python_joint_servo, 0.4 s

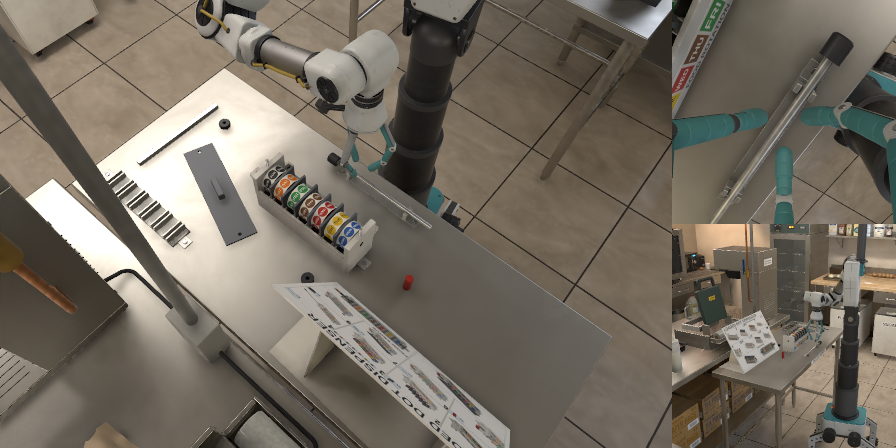R joints 26 33 -61 130 -141 107 82, 243 -40 77, 3 2 -100, -99 14 -3, 32, tips 0 -22 199, 20 11 200, -19 11 199. Torso joints 536. Base. Camera 842 220 998, -43 -23 -88, -49 87 1
arm.servo_j([0.457, 0.574, -1.069, 2.272, -2.458, 1.874, 1.435])
arm.gripper.move(0.032)
arm.move_thumb(0.000, -0.022, 0.199)
arm.move_index(0.020, 0.011, 0.200)
arm.move_middle(-0.019, 0.011, 0.199)
torso.move(0.536)
base.move(0.000, 0.000, 0.000)

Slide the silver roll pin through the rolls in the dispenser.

arm.servo_j([0.511, 0.539, -1.159, 2.210, -2.435, 1.853, 1.540])
arm.move_index(0.020, 0.011, 0.199)
